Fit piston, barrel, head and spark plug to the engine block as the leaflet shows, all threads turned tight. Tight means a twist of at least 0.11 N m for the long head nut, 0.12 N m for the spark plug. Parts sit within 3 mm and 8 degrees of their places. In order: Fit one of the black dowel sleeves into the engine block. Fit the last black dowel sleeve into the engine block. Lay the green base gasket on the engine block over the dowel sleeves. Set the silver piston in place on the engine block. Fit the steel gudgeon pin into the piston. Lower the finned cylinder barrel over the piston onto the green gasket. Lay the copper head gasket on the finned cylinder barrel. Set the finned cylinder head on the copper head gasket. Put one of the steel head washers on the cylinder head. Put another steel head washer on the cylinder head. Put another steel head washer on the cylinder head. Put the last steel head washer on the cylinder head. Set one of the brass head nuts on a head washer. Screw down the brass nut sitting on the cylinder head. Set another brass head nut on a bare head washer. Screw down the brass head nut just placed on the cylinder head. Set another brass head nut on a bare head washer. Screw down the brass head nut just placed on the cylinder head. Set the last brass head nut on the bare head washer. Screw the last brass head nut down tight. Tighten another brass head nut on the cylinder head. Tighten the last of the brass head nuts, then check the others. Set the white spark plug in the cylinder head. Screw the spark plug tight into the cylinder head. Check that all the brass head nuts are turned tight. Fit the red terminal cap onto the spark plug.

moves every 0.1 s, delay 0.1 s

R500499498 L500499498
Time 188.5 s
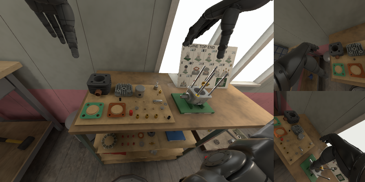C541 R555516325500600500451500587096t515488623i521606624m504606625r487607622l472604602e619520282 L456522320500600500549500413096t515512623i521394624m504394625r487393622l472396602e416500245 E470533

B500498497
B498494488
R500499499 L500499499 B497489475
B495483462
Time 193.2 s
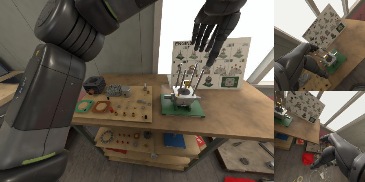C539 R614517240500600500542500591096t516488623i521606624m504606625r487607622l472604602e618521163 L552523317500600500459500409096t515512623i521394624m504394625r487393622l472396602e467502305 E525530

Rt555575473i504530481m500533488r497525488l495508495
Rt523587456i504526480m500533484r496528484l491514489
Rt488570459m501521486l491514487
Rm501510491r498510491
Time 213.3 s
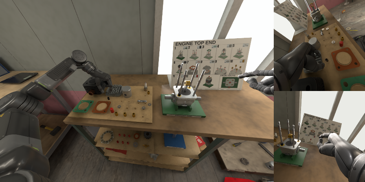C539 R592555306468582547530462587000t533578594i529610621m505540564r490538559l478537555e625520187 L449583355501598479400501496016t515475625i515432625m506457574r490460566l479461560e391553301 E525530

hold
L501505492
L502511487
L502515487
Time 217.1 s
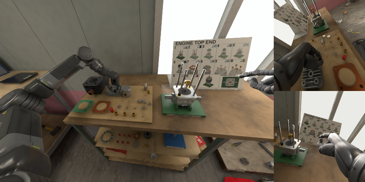C539 R591554306468583547530462587000t533578594i529610621m505540564r490538559l478537555e625520187 L468575349502598479400500493000t515464624i516442625m507455563r490458556l478458551e397551306 E525530

L549470493500497500500
L548470494e530485519
L549470494501498500500e531482517
L549469494501498500500
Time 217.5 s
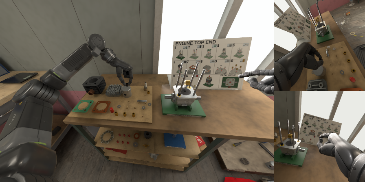C539 R591554306468582547530462587000t533578594i529610621m505540564r490538559l478537555e625520187 L485564347502598479400500490000t515464624i516442625m507455563r490457556l478458551e406547312 E525530

L549470494500497500500
L549470494500497499500
L549470494500497499500
L548470495
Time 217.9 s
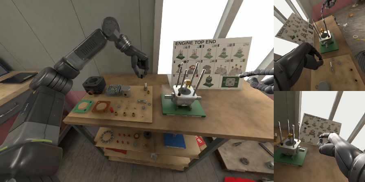C539 R591554305468582547530462587000t533578594i529610621m505540564r490538559l478537555e625520187 L506552345503598479401500487000t515464624i516442625m507455563r490457556l478458551e421540319 E525530

L549469494500498500500e546476505
L549469494501498500500e546474501
L548470494501497500500e548474498
L549472494e550479495
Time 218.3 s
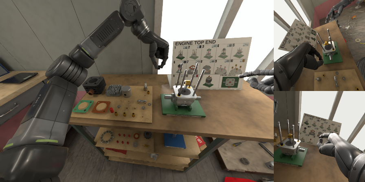C539 R591554305468582547530462587000t533578594i529610621m505540564r490538559l478537555e625520187 L528539343503598479401500483000t515464624i516442625m507455563r490457556l478458551e444528321 E525530

L550475494500497499500e551478491
L552484494
L552494494501498499500
L546502494501498500500
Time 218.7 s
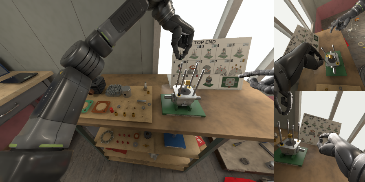C539 R591554305468582547530462587000t533578594i529610621m505540564r490538559l478537555e624520187 L546531341504598479402500480000t515464624i516442625m507455563r490457556l478458551e459522318 E525530

L535505496
L521503497
L508501499
hold
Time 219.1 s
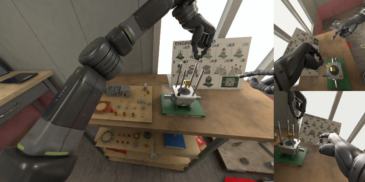C539 R591554305468582547530462587000t533578594i529610621m505540564r490538559l478537555e624520187 L562533340504598480402499479000t515464624i516442625m507455563r490457556l478458551e475521314 E525530

hold
hold
hold
hold
hold
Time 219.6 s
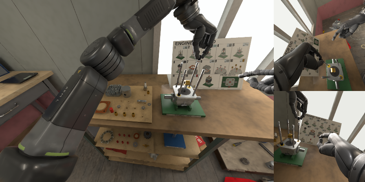C539 R591554305468582547530462587000t533578594i529610621m505540564r490538559l478537555e624520187 L562533340504598480402500479000t515464624i516442625m507455563r490457556l478458551e475521314 E525530

L497499499
hold
hold
L498499499
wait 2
L500503500
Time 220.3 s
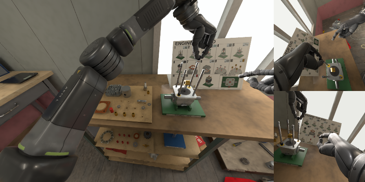C539 R591554305468582547530462587000t533578594i529610621m505540564r490538559l478537555e624520187 L561533340504598480402500479000t515464624i516442625m507455563r490457556l478458551e474521314 E525530

L501508500
L501510500
L499508499
L498507499
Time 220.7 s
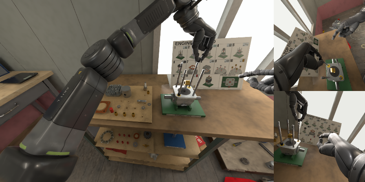C539 R591554305468582547530462587000t533578594i529610621m505540564r490538559l478537555e624520187 L562536340504598480402500479000t515464624i516442625m507455563r490457556l478458551e474523315 E525530

L498507499
hold
hold
L498499499
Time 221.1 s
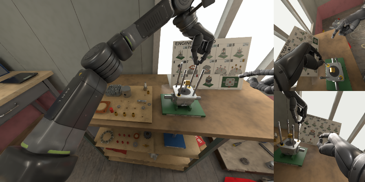C539 R591554305468582547530462587000t533578594i529610621m505540564r490538559l478537555e624520187 L562539340504598480402500479000t515464624i516442625m507455563r490457556l478458551e473525316 E525530

hold
hold
L499505500496500499500
L498512501491500498500
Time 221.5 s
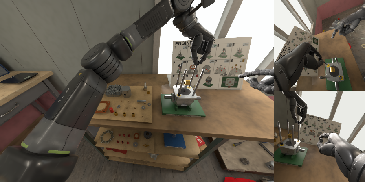C539 R591554305468582547530462587000t533578594i529610621m505540564r490538559l478537555e624520187 L562539340504598480402500479000t515463624i516442625m507455563r490457556l478458551e472525316 E525530

L498520502487500497500
L498522502486500496500e498519507
L498526502488500497500
L498528501492499498500
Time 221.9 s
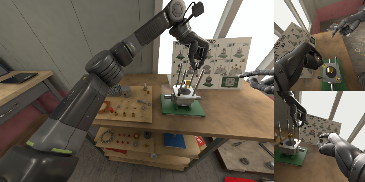C539 R591554305468582547530462587000t533578594i529610621m505540564r490538559l478537555e624520187 L562546340508593465402500479000t515464624i516442625m507455563r490457556l478458551e472531318 E525530

L499534499
L499538499
L499536499
L499528499
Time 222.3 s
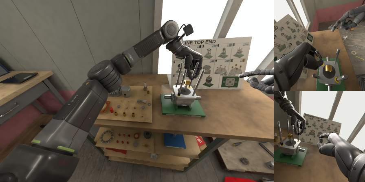C539 R591554305468582547530462587000t533578594i529610621m505540564r490538559l478537555e624520187 L562559340509591459402500478000t515464624i516442625m507455563r490457556l478458551e469540321 E525530

L498520499
L499514499e498506501
L499507499
hold
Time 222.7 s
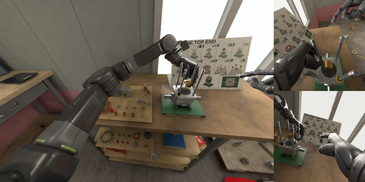C539 R591554305468582547530462587000t533578594i529610621m505540564r490538559l478537555e624520187 L562569340509591459402500478000t515464624i516442625m507455563r490457556l478458551e466546322 E525530

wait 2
Lt501492498i501507498
Lt500497499i500502499
Lt500501500i500499500
Lt500501500i500499500
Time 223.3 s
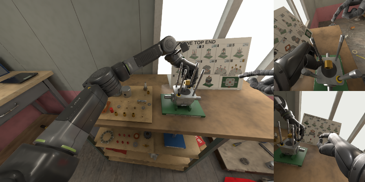C539 R591554305468582547530462587000t533578594i529610621m505540564r490538559l478537555e624520187 L562569340509591459402500478001t515464624i516442625m507455563r490457556l478458551e467546322 E525530

Lt500502500i500498500
Lt500502500i500498500
Lt500507500i499494500m500500502r500501501l500501501
Lt500514500i499489500m500500504r500501502
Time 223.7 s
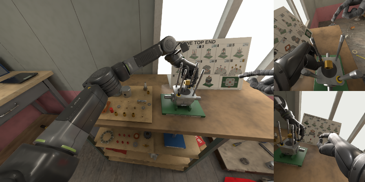C539 R591554305468582547530462587000t533578594i529610621m505540564r490538559l478537555e624520187 L562569340509591459402500478003t515466624i516440625m507455563r490457556l478458551e466546322 E525530

Lt500522499i499484500m500501504r500502506l501502505
Lt500526498i500482500m500503505r500501504l501501504
Lt500524498i500482500m500501507r500501507
Lt500517500i500482500r500501505l501501503
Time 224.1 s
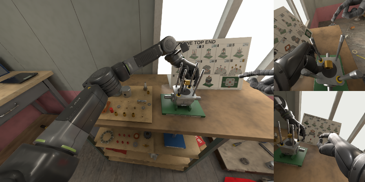C539 R591554305468582547530462587000t533578594i529610621m505540564r490538559l478537555e624520187 L562570340509591459402500478038t516491623i515420625m507457569r490459561l478460555e466546322 E525530

Lt501516500i500484500r500501503
Lt501518498i501485499r500500502l501501502
Lt500515496i500491499l500500502
Li500496499m499500501
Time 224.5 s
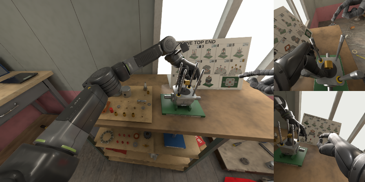C539 R591554305468582547530462587000t533578594i529610621m505540564r490538559l478537555e624520187 L562570340509591459402500478067t516510623i515399625m507457573r490460565l479462558e466546322 E525530

Lt499503498
Lt498501499
Lt498498501
Lt498496502
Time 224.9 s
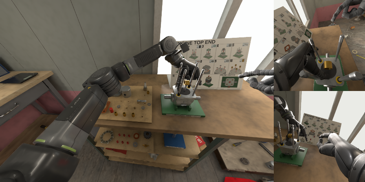C539 R591554305468582547530462587000t533578594i529610621m505540564r490538559l478537555e624520187 L562570340509591459402500478073t518515621i515397625m506457574r490460566l479461559e466546323 E525530

Lt498496501
Lt498496501
Lt498497500
Lt498498500
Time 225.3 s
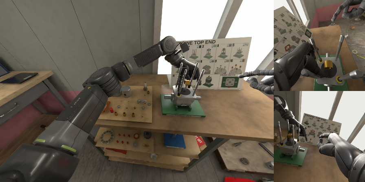C539 R591554305468582547530462587000t533578594i529610621m505540564r490538559l478537555e624520187 L562570340509591459402500478065t515507624i515397625m506457574r490460566l479461559e466546322 E525530

hold
Lt499500500
hold
Lt500501499
hold
hold
Lt500501500
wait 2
